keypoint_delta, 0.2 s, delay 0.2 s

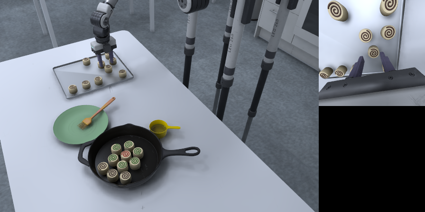R -263 778 1154, 0 100 -1, 81 0 58, 47. Base. Camera 1590, 0 68 73, 100 0 0

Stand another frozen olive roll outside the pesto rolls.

R465494540500501499500501499
